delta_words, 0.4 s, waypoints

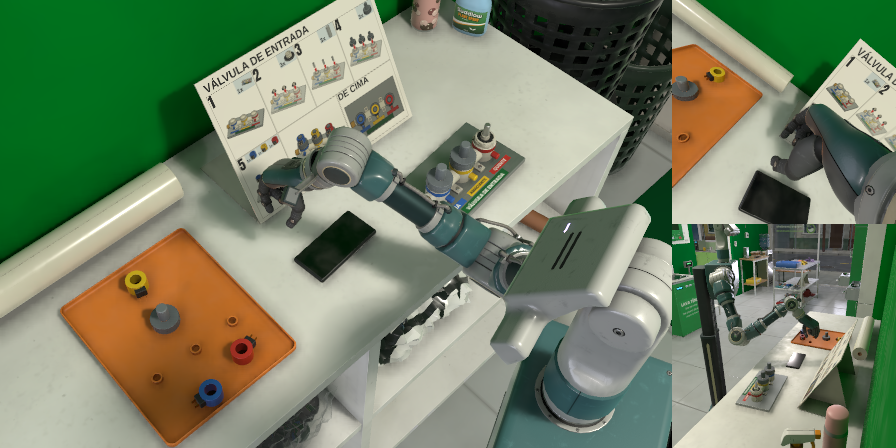R -92 1095 810, -10 99 -12, -77 0 64, 19, tips 15 23 124, 15 71 125, 6 43 74, -10 40 66, -22 39 60. Base. Camera 2127, 0 81 58, 100 -1 0

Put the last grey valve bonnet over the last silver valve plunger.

R left 136 down 22 near 71 tipaway 5 ccw 28 tipright 2 open 1t500500500i501500500m500500500r500500500l500500500 B500500500
